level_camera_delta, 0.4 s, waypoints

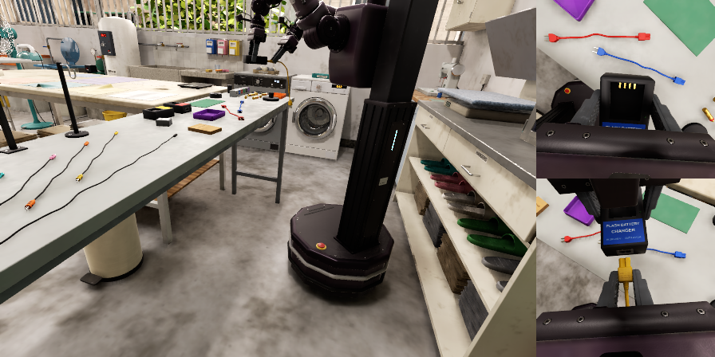R 30 23 1355, -60 78 -19, -31 0 95, 19. L -73 23 1323, -15 99 -5, -31 0 95, 65. Camera 1051, 2 43 90, 100 -6 0

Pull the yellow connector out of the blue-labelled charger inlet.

R510500504499500500481 L504501501500500499486
